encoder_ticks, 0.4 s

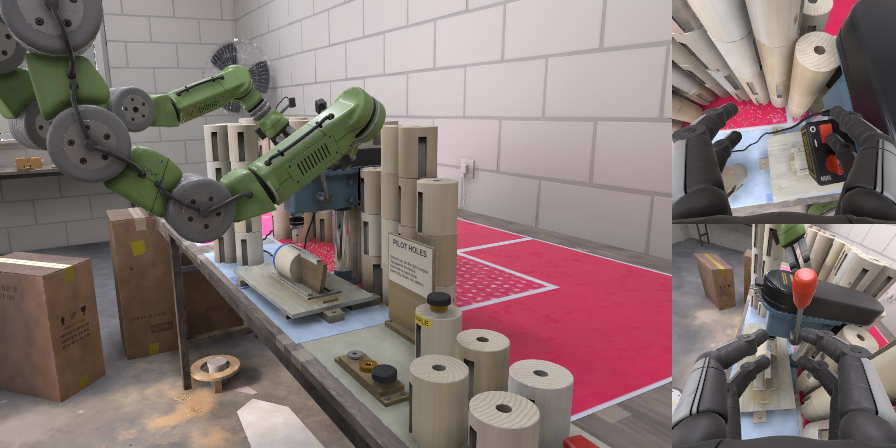R joints 17 8 33 80 104 -117 54, 606 -119 348, 40 82 -40, 91 -31 27, 33, tips 18 -25 146, 18 25 146, -18 25 146, -18 -25 147. L joints 3 29 58 21 43 -85 87, 783 161 335, 59 -27 -76, -41 -91 0, 104, tips 18 60 146, 18 -60 147, -18 -60 146, -18 61 146. Torso joints 732. Base. Camera -153 -965 466, 67 71 -22, 72 -69 -2
2239,2141,2423,2961,3232,722,2661,33,18,-25,146,18,25,146,-18,25,146,-18,-25,147,2084,2373,2706,2289,2536,1083,3038,104,18,60,146,18,-60,147,-18,-60,146,-18,61,146,732,0,0,2048

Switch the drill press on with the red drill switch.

2198,2173,2418,2949,3232,846,2606,34,18,-24,146,18,26,146,-18,26,146,-18,-25,147,2083,2376,2706,2288,2534,1080,3041,104,18,60,146,18,-61,147,-18,-61,147,-18,60,147,732,0,0,2048
